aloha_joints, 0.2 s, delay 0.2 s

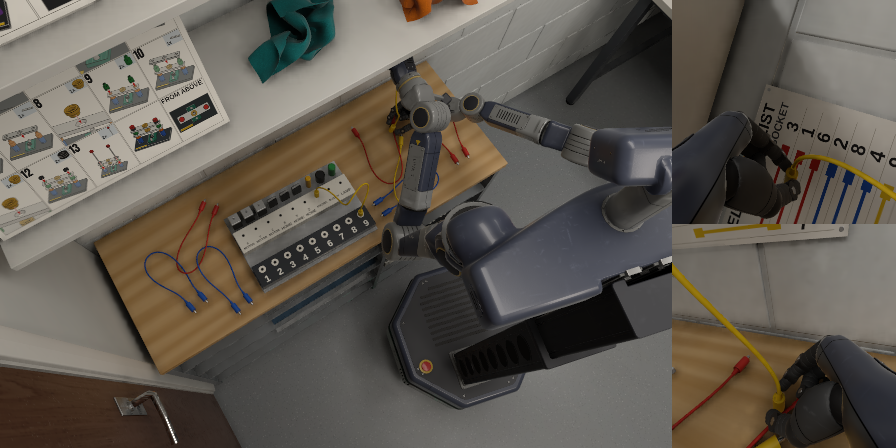R joints 0 43 -61 38 108 -23 -26, 578 136 34, -14 69 -71, 93 34 14, 11, tips 15 28 124, 15 65 126, 6 43 74, -10 40 66, -21 39 60. L joints 20 27 -35 108 -29 -50 -1, 620 210 375, 73 49 -47, -67 36 -65, 3, tips 15 -34 124, 16 -59 126, 6 -45 63, -10 -43 56, -22 -42 51. Torso joints 638. Base. Camera -116 538 1444, 31 -10 -95, -30 -96 1
[0.345, 0.480, -0.618, 1.891, -0.503, -0.881, -0.012, 0.03, 0.015, -0.034, 0.124, 0.016, -0.059, 0.126, 0.006, -0.045, 0.063, -0.010, -0.043, 0.056, -0.022, -0.042, 0.051, 0.006, 0.757, -1.070, 0.660, 1.880, -0.401, -0.453, 0.12, 0.015, 0.028, 0.124, 0.015, 0.065, 0.126, 0.006, 0.043, 0.074, -0.010, 0.040, 0.066, -0.021, 0.039, 0.060, 0.638, 0.000, 0.000, 0.000]

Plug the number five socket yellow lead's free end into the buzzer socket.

[0.344, 0.480, -0.618, 1.891, -0.503, -0.881, -0.012, 0.00, 0.017, -0.042, 0.122, 0.017, -0.051, 0.123, 0.006, -0.045, 0.063, -0.010, -0.043, 0.056, -0.021, -0.042, 0.051, 0.010, 0.755, -1.075, 0.667, 1.875, -0.397, -0.445, 0.04, 0.015, 0.033, 0.124, 0.015, 0.060, 0.125, 0.007, 0.043, 0.074, -0.010, 0.040, 0.066, -0.021, 0.039, 0.060, 0.638, 0.000, 0.000, 0.000]
